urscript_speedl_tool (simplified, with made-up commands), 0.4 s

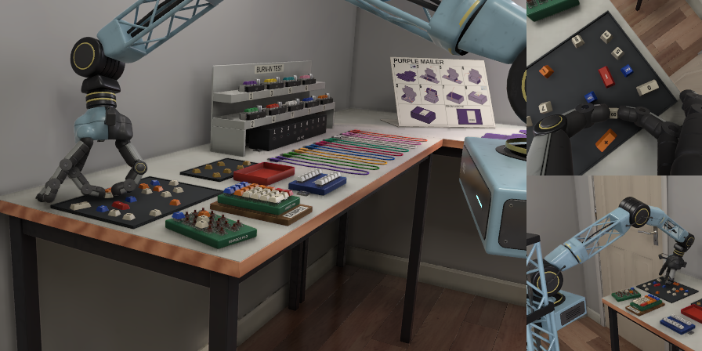R -295 330 1123, 14 93 -34, -93 1 -37, 11, tips 0 -19 157, 30 112 166, 0 15 160, -30 123 159. Camera 340, 1 24 97, 100 -4 0

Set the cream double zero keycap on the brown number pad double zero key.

speedl(in_tool([0.012, -0.001, -0.029, 0.00, 0.00, 0.00]), a=5)
rq_move(255)
set_thumb([0.000, 0.000, 0.000])
set_index([0.000, 0.000, 0.003])
set_middle([0.000, 0.000, 0.000])
set_ring([0.000, -0.008, 0.005])
